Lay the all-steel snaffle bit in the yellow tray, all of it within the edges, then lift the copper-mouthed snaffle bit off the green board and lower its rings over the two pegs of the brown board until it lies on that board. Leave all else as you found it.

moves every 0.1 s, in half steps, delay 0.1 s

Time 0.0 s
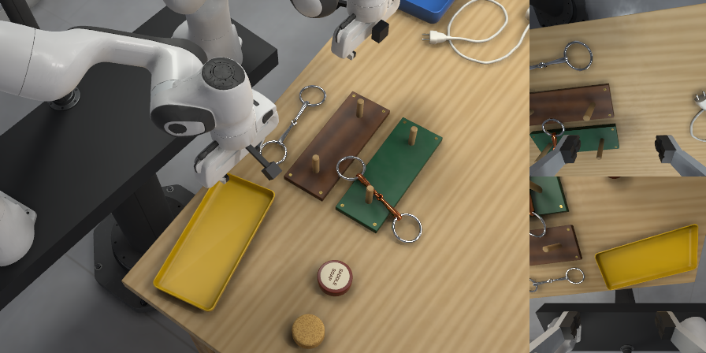C558 R477795438500600500432500427080e363706433 L546810526500600500568500573080e451698564

hold
R503510508500488500500 L493506499499512499500
R508524524500468500500 L480516498497528497500
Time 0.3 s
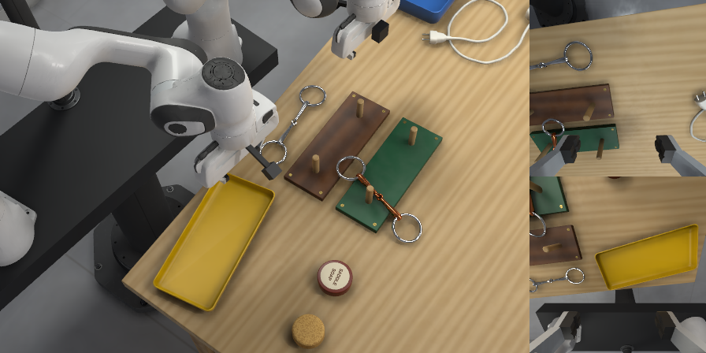C558 R477795438500600500435500424080e364706433 L545811526500600500571500571080e451698564

R511540541500448500500 L469524495496542496500
R517552552500430500500 L464530494494550497500
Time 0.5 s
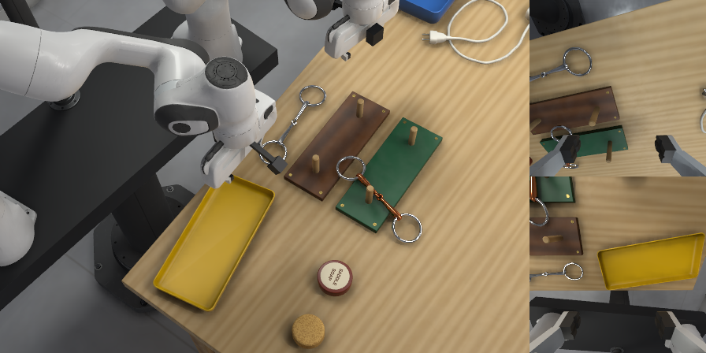C558 R479799443500600500451500413080e366707433 L542813526502600498581500558080e450698565

R519560559500420500500 L460534493494556497500
R520562560500418500500 L457536493493562496500
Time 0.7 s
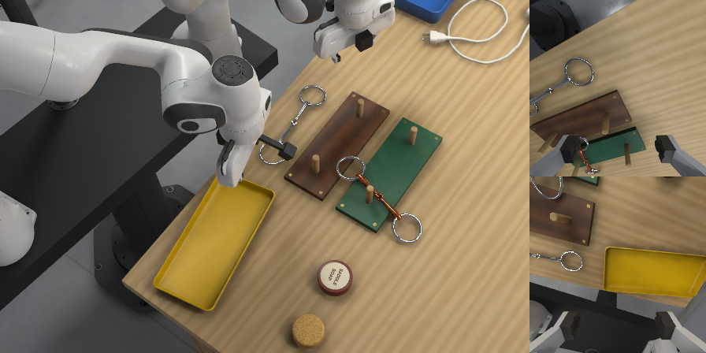C558 R481806449500600500480500402080e371710434 L537817525502600495592500539080e449698566

R518560560500418500500 L453534494491564497500
R520560560501418499500 L453536494492562500500
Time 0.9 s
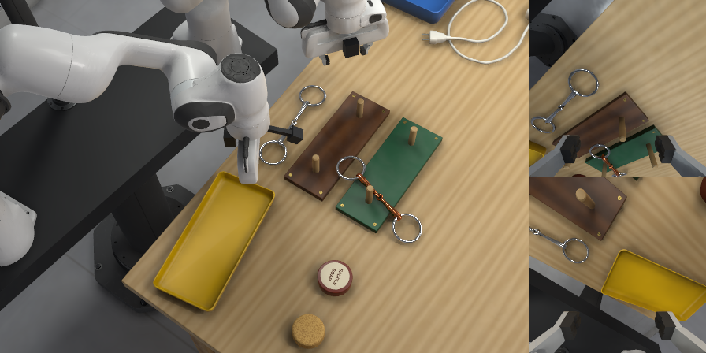C558 R482811454499600500505500400080e374712434 L533820524502600493598500521080e449698567

R520562560501420499500 L453538492492562500500
R520560560501420499500 L453538492490562502500
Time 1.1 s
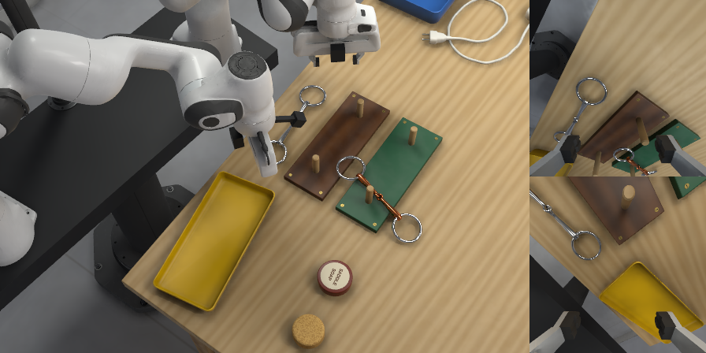C558 R485820463499600500544500410080e381717435 L527825523499599489599500490080e450698569

R519560562501422499500 L455538496492556503500
R519562562501426499500 L457536496494548503500
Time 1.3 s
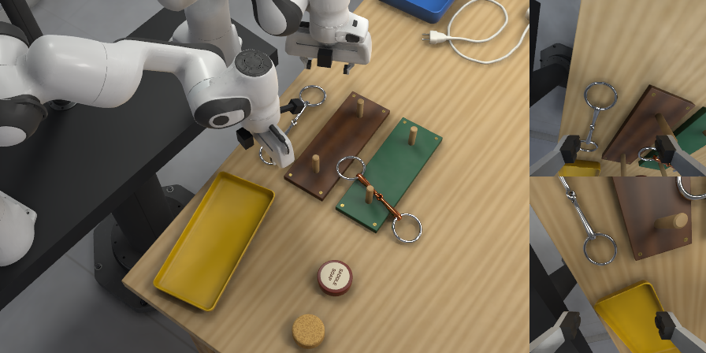C558 R487826470499600500569500428080e386722436 L522829523495599486595500468080e452698570

R517554555501444499500 L464530494496534502500
R516538545500470497500 L472526495497520503500
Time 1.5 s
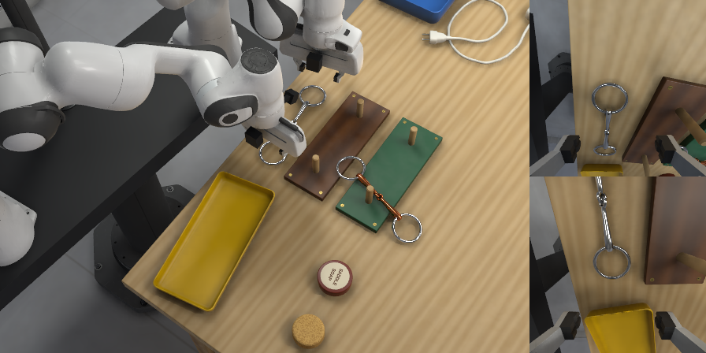C558 R489833476499600500584501446080e391727437 L518833522493599485589500454080e455698569

R509522528500490497500 L480518498499510501500
R503512511 L492510500
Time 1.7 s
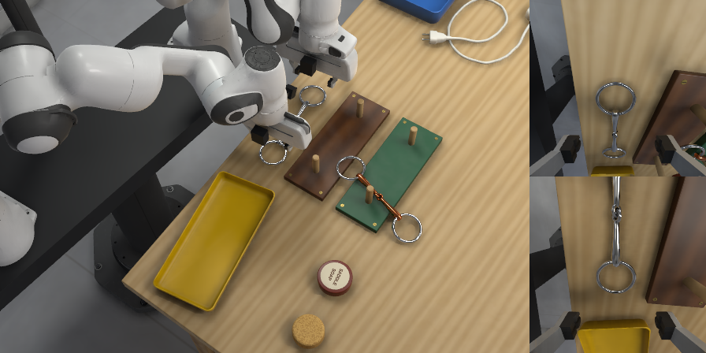C558 R490835479500600500587500451080e392729438 L516835522491599485587500451080e456698569

R501506499500502500500 L497504500
hold
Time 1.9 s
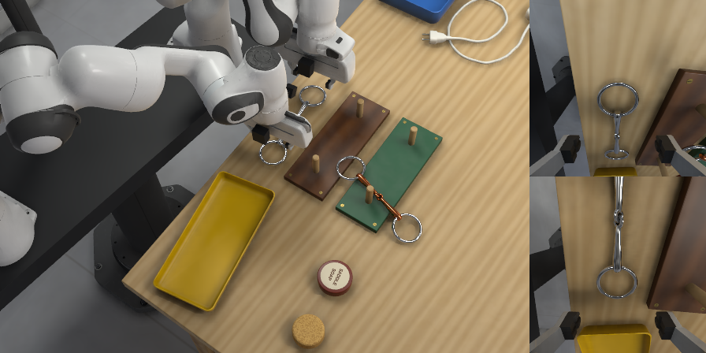C558 R491836480500600500587500450080e393730439 L515836522492599485587500450080e456698568

hold
hold
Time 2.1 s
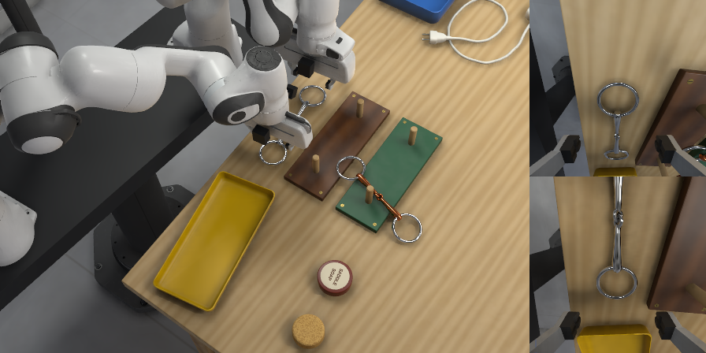C558 R490836480500600500587500450080e393730439 L515836522492599485587500450080e456698568

R500504500 L501506499
R499526501 L501526499500496500500
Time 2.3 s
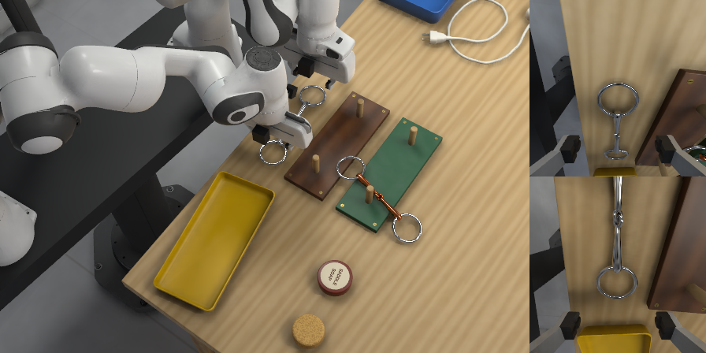C558 R490836480500600500587500450080e393730439 L515836522492598485587500450080e457698567

R499548501 L500548500499492501500
R497556500 L500556500500490500500
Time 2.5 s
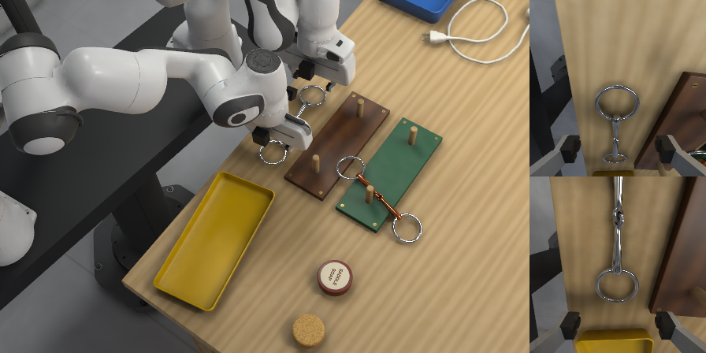C558 R490842480500600500587500450080e395733439 L515841522491598484588500453080e463699561

R499550501 L500550500501492499500
R497538503 L500540500
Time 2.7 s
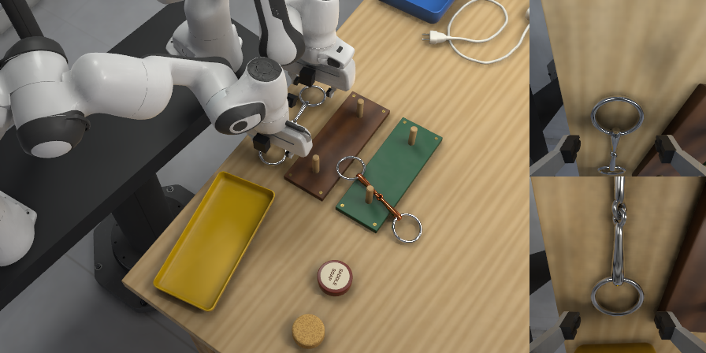C558 R490847480500600500587500450080e397736439 L515847522493598484590500456080e467701551

R499528501 L500530500
R500516500 L499518501
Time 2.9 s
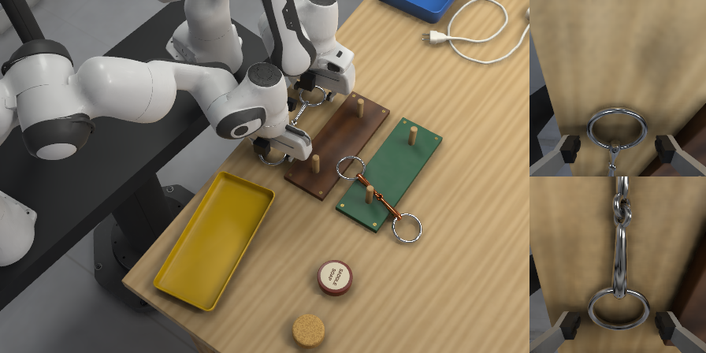C558 R490851480500600500587500450080e398737440 L515850522493598484590499456080e469702545

R501510499499500499460 L500512500501500501460
R501506499499500499460 L500506500501498501460
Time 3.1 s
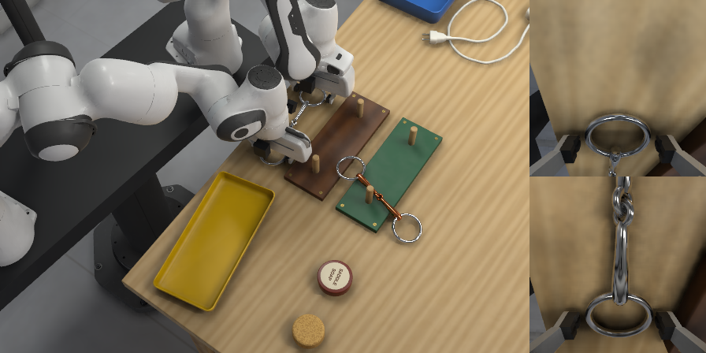C558 R490852480500600500587500450080e398738440 L515851522493598484590500456080e470703544

R500504500500500500460 L500504500500500500460
R500502500 L500502500
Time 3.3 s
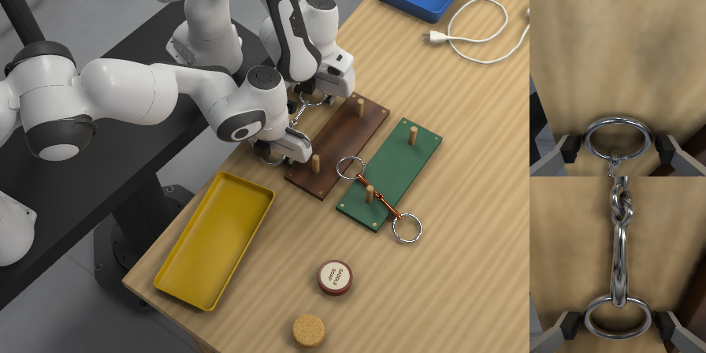C558 R490852480500600499587499450080e398738440 L515852522492598484590500456078e471703542

L500500500500500500460
R499500501500500500460 L500500500500500500490
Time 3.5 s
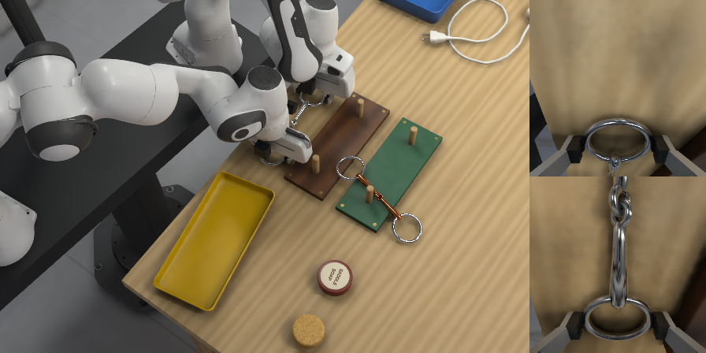C558 R490852480500600499587499450070e398738440 L515852522492598484590500456069e471703542

R500500500500500500490 L500500500500500500490
R500500500500500500490 L500500500500500500490
R500500500500500500490
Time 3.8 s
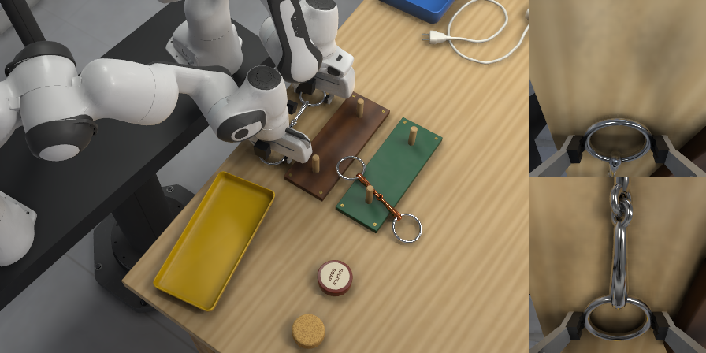C558 R490852480500600499587499450069e398738440 L515852522492598484590500456069e471703542

hold
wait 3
R500486500 L496484493
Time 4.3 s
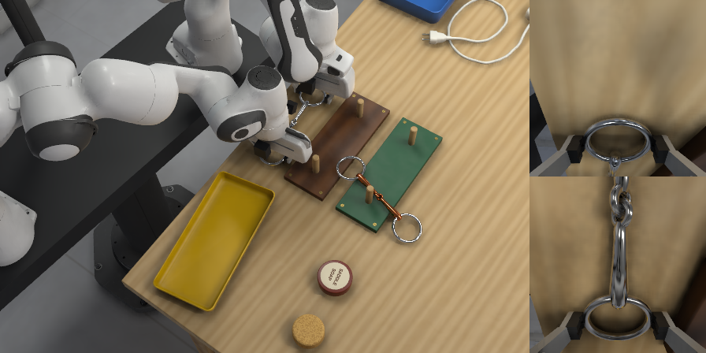C558 R490852480500600499587499450069e398738440 L515852522492598484590500456069e471703542

R498470496 L492468485
R491454483 L482458469
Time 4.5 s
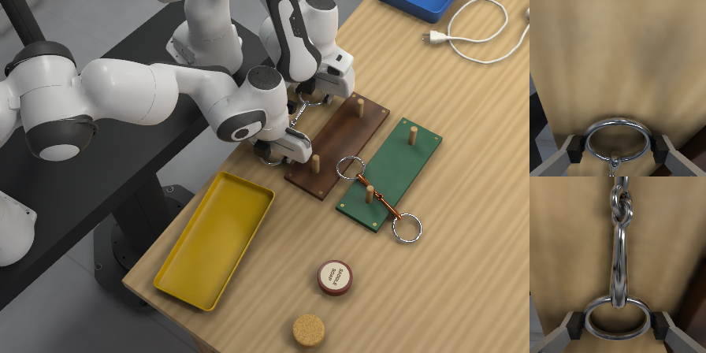C558 R490851480500600499587500450069e397736439 L515850521492599485590500456069e468702547

R482452464501498499500 L470456453500498500500
R470452444 L463452440
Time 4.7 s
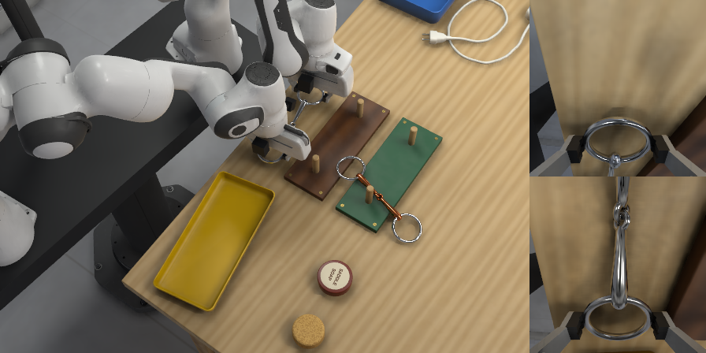C558 R488846477501600499587499450069e394731437 L512845517492599485590500457069e464700554

R465454435501498501500 L460452432497500500500
R462458426500498503500 L457456426497500500500
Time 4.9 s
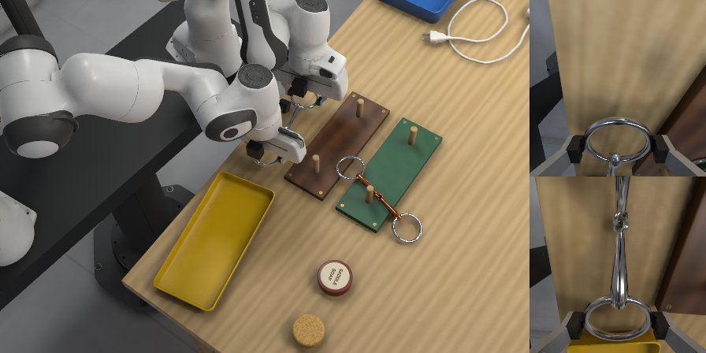C558 R486842473501600500587499451069e392728436 L509842512493599485591500458069e462699557

R458464419 L451462421499498501500
R455472414501498501500 L451472415499498501500
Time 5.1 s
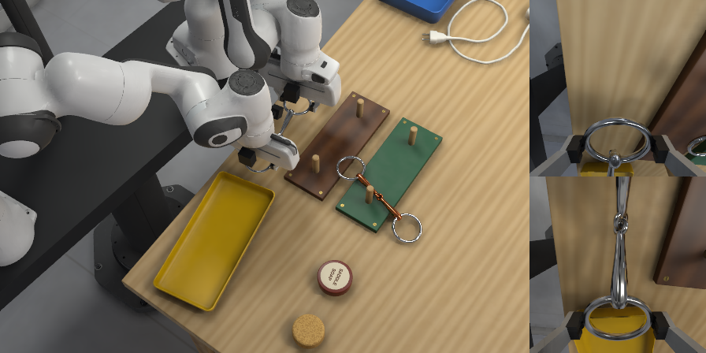C558 R481836462501600500588499452069e384720431 L503836501493599485591500458069e457698561

R452482411 L448482413499498501500
R452490408499498501500 L446490411
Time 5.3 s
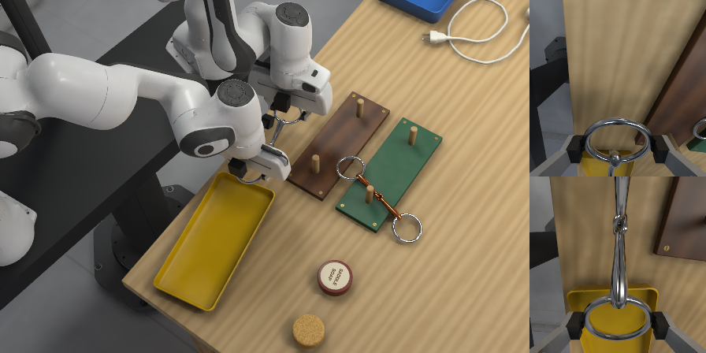C558 R477834456501600500588499453069e382718429 L499834494493599485591500459069e456698560

R449496408499498501500 L446494411497498500500
R450498407499498501500 L446498408
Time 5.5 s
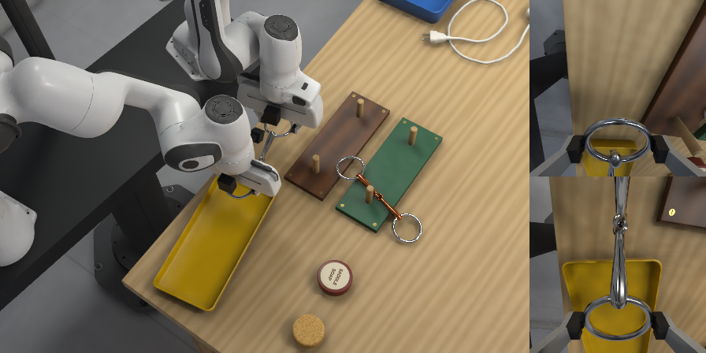C558 R470833443501600500589499454069e375713425 L492833482493599485592500460069e456699554

R450500407501498501500 L446500408499498501500
R450500410501498501500 L446500408499498501500
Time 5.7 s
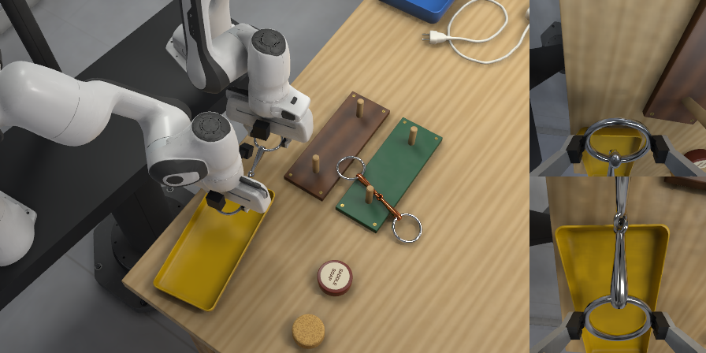C558 R466833435501600500589499454069e372711424 L487833474494599484592500461069e456699551

R452504411499498501500 L446504411
R455512417499498501500 L451512418497498500500
